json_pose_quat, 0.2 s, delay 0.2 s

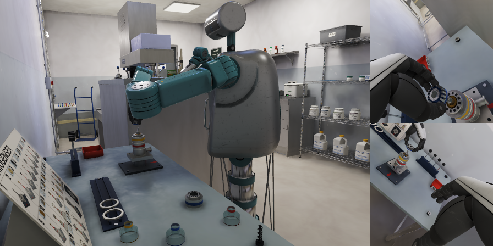R 332 -228 348, 0 0 -100, 70 71 0, 96, tips 15 -12 123, 21 106 124, 4 106 125. L 445 160 217, 1 1 -100, -84 54 0, 31, tips 15 -24 124, 24 -69 126, 7 -70 125. Base. Camera -109 1109 393, 32 -93 -18, -95 -32 -3
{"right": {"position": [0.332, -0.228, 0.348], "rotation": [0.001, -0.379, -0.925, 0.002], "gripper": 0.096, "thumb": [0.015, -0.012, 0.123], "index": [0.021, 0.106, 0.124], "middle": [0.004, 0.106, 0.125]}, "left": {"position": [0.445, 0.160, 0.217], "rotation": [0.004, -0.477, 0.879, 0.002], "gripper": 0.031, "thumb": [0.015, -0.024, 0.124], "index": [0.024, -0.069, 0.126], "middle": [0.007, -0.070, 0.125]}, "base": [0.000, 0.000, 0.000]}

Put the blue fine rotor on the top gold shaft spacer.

{"left": {"position": [0.443, 0.158, 0.208], "rotation": [0.002, -0.474, 0.881, -0.001], "gripper": 0.016, "thumb": [0.015, -0.037, 0.121], "index": [0.023, -0.063, 0.124], "middle": [0.007, -0.063, 0.123]}}
